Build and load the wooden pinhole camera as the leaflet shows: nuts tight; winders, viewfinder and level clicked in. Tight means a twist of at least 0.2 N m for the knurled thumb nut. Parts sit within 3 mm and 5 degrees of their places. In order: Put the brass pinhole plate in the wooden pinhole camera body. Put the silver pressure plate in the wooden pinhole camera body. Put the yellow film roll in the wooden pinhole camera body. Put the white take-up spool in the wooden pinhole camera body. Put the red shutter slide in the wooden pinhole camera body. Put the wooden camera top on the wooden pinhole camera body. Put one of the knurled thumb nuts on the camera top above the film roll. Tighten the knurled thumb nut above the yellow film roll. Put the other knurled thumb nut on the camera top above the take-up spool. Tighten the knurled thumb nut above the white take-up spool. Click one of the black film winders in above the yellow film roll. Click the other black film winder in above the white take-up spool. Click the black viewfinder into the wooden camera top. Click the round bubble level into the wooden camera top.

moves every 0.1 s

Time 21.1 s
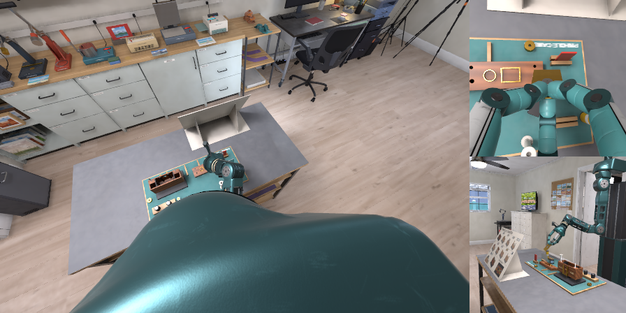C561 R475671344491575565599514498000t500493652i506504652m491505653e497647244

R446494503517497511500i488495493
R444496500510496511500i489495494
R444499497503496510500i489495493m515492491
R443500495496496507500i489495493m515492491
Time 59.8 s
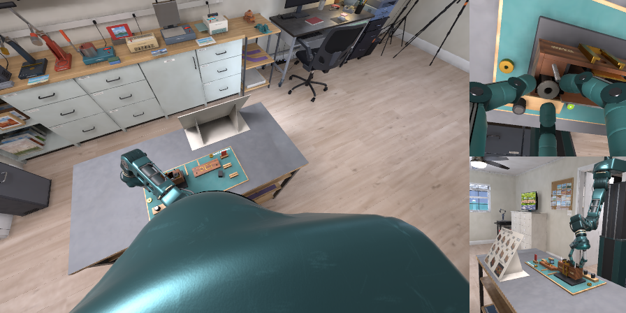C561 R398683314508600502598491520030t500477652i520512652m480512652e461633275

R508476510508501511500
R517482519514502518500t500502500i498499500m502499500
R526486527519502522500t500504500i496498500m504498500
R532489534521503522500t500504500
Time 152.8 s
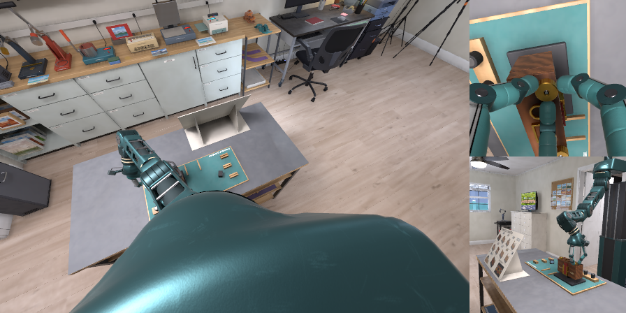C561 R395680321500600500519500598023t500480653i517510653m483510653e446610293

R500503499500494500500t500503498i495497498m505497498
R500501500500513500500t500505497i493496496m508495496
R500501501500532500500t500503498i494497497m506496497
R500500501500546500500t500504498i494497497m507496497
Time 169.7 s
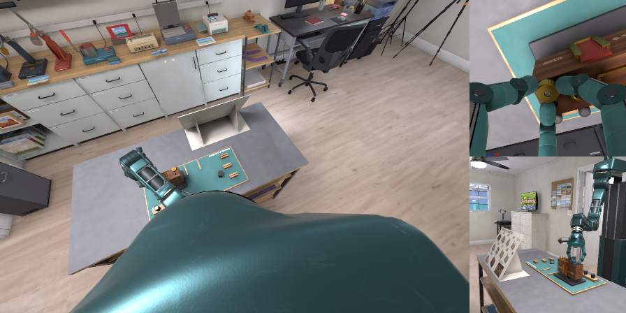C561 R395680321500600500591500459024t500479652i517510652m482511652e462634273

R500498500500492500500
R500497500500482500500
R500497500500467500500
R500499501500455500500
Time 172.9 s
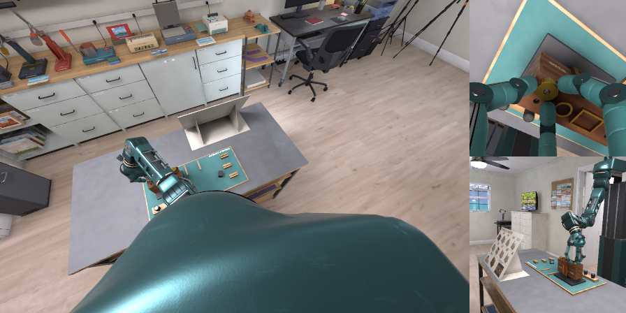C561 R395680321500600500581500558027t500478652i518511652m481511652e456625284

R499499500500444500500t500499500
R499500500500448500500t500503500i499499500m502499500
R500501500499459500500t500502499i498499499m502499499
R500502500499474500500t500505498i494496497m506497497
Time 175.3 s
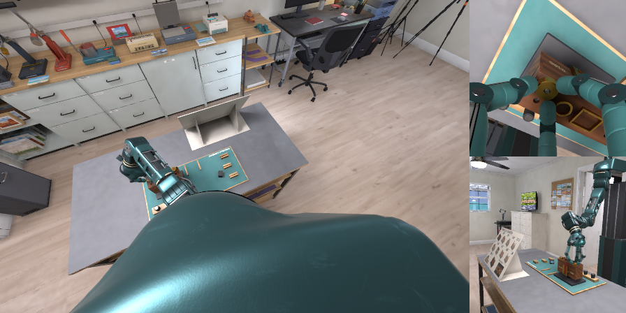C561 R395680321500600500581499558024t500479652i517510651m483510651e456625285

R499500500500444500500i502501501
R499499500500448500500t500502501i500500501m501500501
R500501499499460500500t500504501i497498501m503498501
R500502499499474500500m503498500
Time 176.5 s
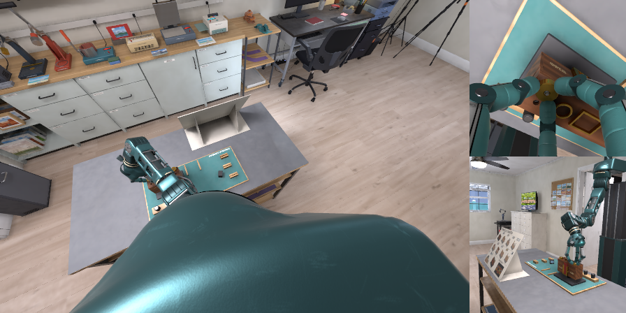C561 R395680321501600500591500541019t500481652i515508651m484509652e458627283

R500500499501557500500
R500500499500552501500t500505498i494496497m508495496
R499500500500540501500t500502499i498499499m503498499
R499500500500527500500t500499500i501500500m499500500
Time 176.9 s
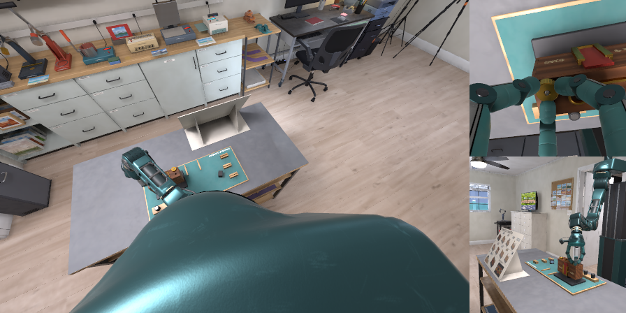C561 R395680321500600499596500471020t500481652i515509652m484509652e462634274

R499500500501514500500t500498500i501501500m499501500
Rt500498500i501501500m498501500
Rt500498500
Rt500499500m499500499
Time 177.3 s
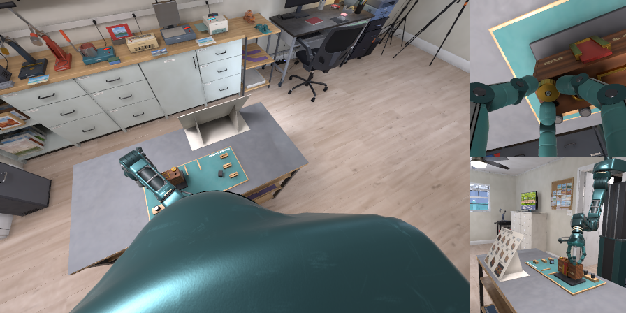C561 R395680321499600500591501459025t500479652i517510652m481511653e462634273

R500500500500499499500
R500499500500492499500
R500498499500482500500
R501498500499467500500
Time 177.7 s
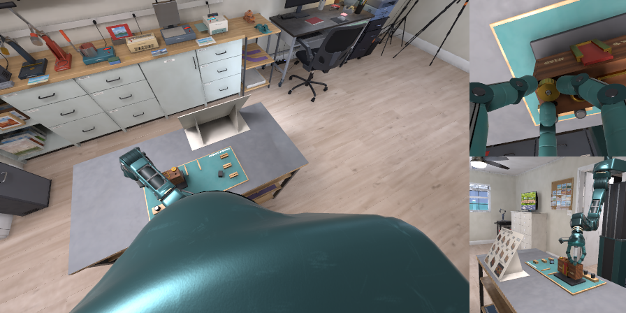C561 R395680321500600501596500471025t500479652i517510652m481511652e462634274

R501499500499455500500
R500499501500447500500i501501500
R500500501500443500500t500499500i502501500
R499500501499441500500
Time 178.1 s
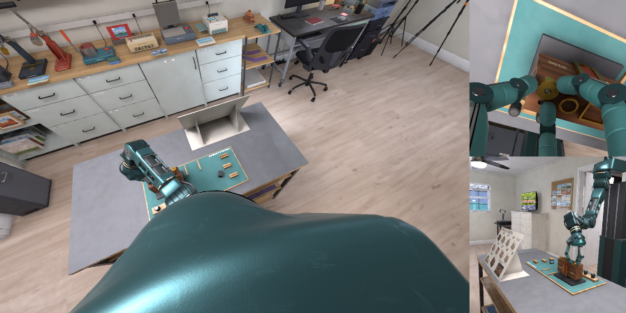C561 R395680320501600501592499540026t500479652i518510652m481511652e458628282

R499500501499442500500m499500501
R499499501499444501500i501501501
R500499500499448500500t500502501i499499501m501499501
R500500499500459500500t500504500i497498500m504498500
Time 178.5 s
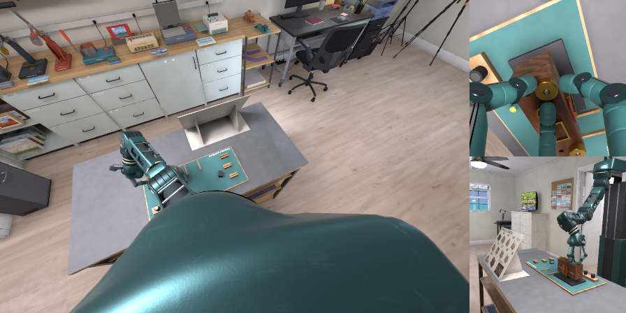C561 R395680321500600500536500593028t500478652i519511653m481511653e448614292

R500502499500474500500t500502501i498499500m502499500
R500503499500495500500t500503499i494497498m506497498
R500501500500513500500t500506497i491495496m509495496
R501501501500532500500t500504498i494497497m507496497
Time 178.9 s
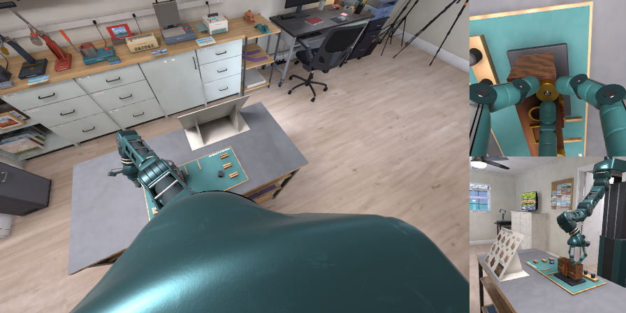C561 R395680321500600500523500597021t500481652i515509652m483510653e446610293

R501501501500546500500t500504498i494497497m507496496
R500501500500554500500t500505498i494496497m508495496
R500500500500558500500t500506497i493496496m509495495
R500500500500559500500t500507497i492495496m510494495
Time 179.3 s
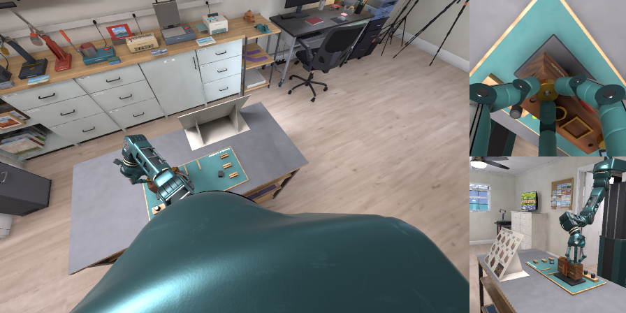C561 R395680321501600500581499559020t500482652i515509652m484509652e456625285

R500500500501559501500i491495496m511494495
R500500499501557501500
R500501499501553501500t500505498i494496497m507495497
R499503500500541500500t500501500i500500499m501499500
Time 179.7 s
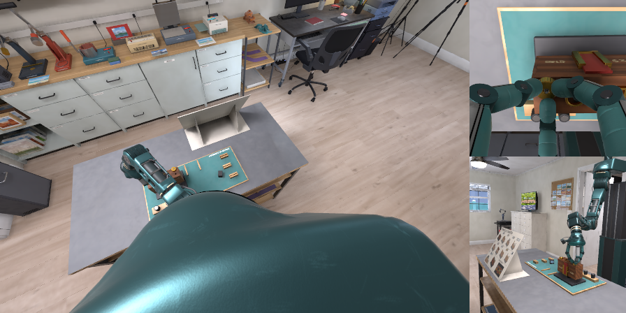C560 R395679321500600500599500483012t500486650i512507650m487508651e461633276

R498504500500527500500t500496501i504502501m497502501
R498505500500514499500t500494501i504503501m496503501
Rt500494501i505503501m495503501
Rt500497501i504502502m496502501
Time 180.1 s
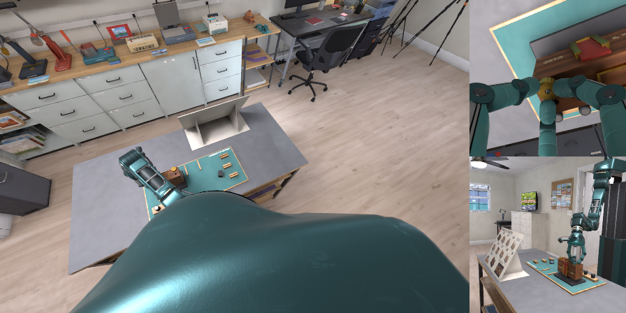C561 R394680321500600500591500459019t500481651i514508649m484509651e461634273

hold
R501503500500498500500i503502502
R500501500500493500500i502501501
R500501500500487500500
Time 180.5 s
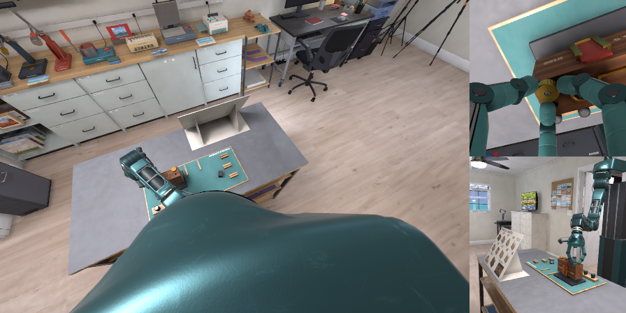C561 R395681320500600500593500462025t500480652i518510652m482510652e462634273

R500501500500476500500
R500501501500467500500i499500500
R500500501500461500500
R500500501500459500500
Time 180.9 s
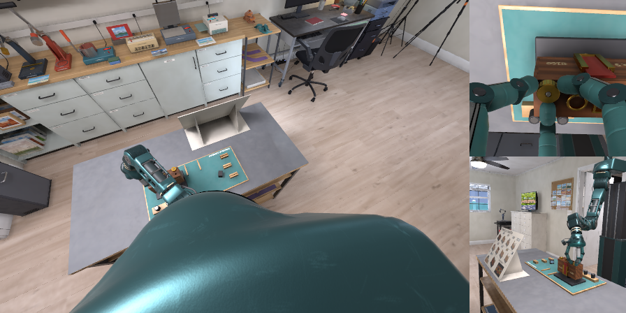C561 R395681321500600500600500504025t500480652i518510652m482511652e461632278

R500500500500459500500
R500500500500462500500t500501501i499499501m501499501
R500500500499471500500t500503501i497498501m503498501
R500500501499481500500t500504500i496498500
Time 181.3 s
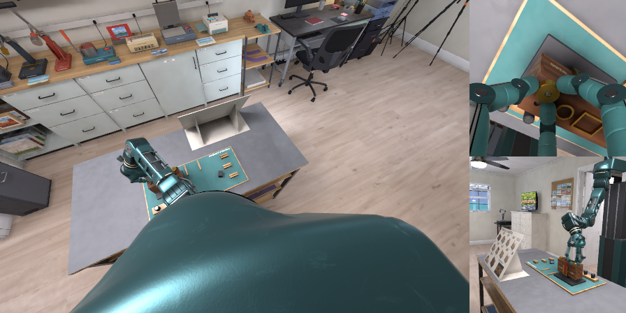C561 R395681320500600500585500553023t500480652i517510653m483510652e457626284

R500500501500490500500t500505500i499500500m499501500
R500501501500497500500t500505498i493496497m506496497
R500501501500506500500t500513493i482490490m518490490
R500501501500514500500t500521488i473485482m528484482
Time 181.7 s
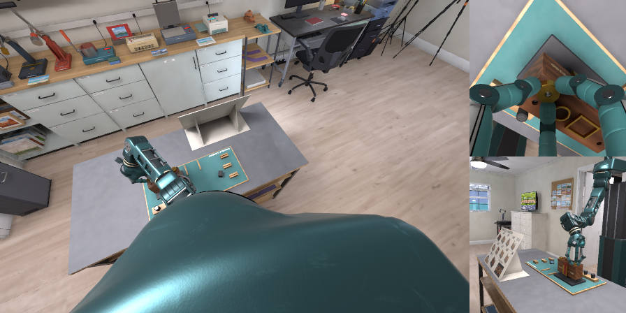C561 R395681321500600500582500558020t500483652i515509653m483510652e456625285

R501500500500522500500t500523487i472484480m530483480
R500500500500527500500
R501500500500529500500t500521488m529483480
R501500500500529500500
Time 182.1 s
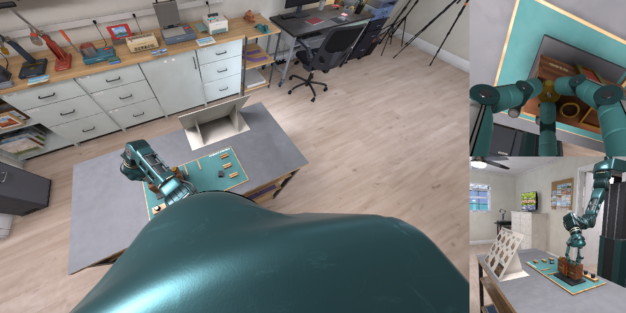C561 R395681321500600500596500527017t500485652i515508652m484509652e459629281

R501500500500529500500
R501500500500530500500
R501500500501530500500
R501500499501529500500
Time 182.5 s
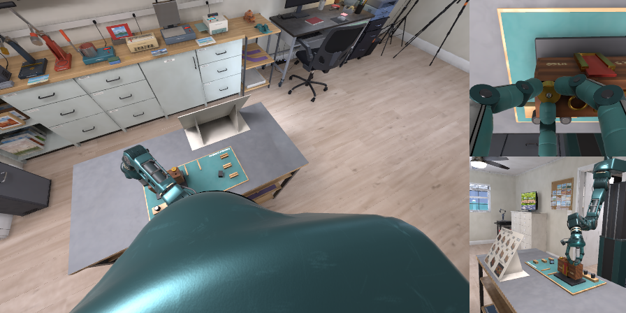C561 R395681321500600500599500487018t500485651i515509652m484509652e461633276

R501500499500525500500
R501500499500520500500t500519489i471485480m529484480
R501500499500513500500i471485480
Ri471485480
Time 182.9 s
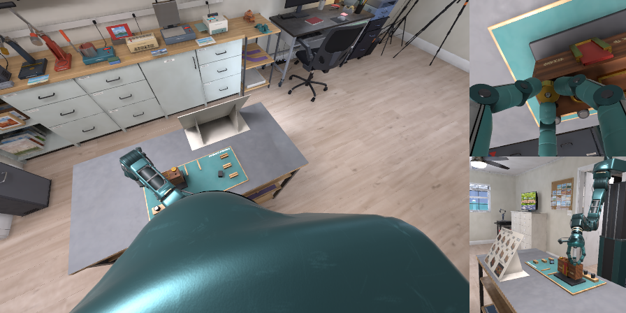C561 R395681321500600500592500461018t500483652i514508652m484509652e462634273

Rt500521488i473486481m529484480
Ri473486481
Rt500516492i479490487m523487486
Rt500506497i492496496m508495496
Rt500499500i501500500m499500500
Rt500499500
Rt500499500i501501500m499501500
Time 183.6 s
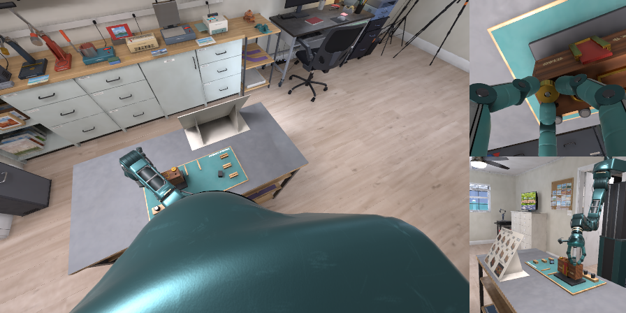C561 R395681321500600500591500459022t500481652i516509653m482510653e462634273

Rt500498500i501501500m498501500
Rt500497500i502501500m497502500
Ri502501499
hold
hold
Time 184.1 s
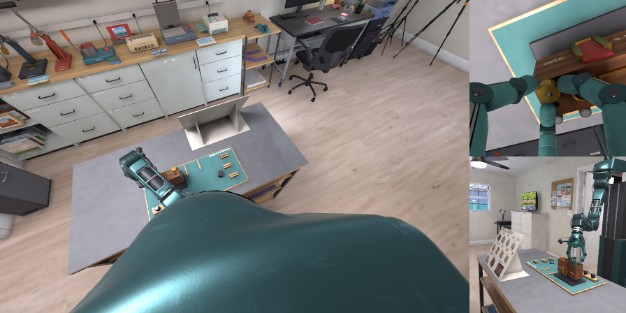C561 R395681321500600500591500459028t500478652i518511652m480512652e462634273

hold
hold
R501500500500492500500t500501499i499499500
R501501500500482500500t500501500m500500499
R500501501500468500500t500501500m501500500
